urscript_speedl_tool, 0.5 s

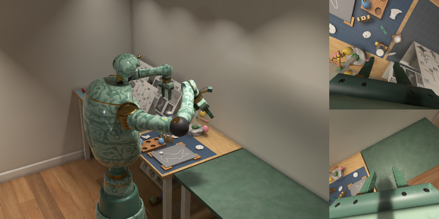R 248 900 1833, 58 80 17, 27 1 -96, 46. L 14 1091 2503, 0 100 2, -70 -1 71, 54. Base. Camera 1368, 0 43 90, 100 0 0

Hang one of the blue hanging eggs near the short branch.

speedl(in_tool([0.000, 0.000, 0.000, 0.00, 0.00, 0.00]), a=5) # right
rq_move(149) # right
speedl(in_tool([0.119, -0.047, 0.093, -0.14, 0.13, 0.67]), a=5) # left
rq_move(130) # left
set_base([0.000, 0.000, 0.000])
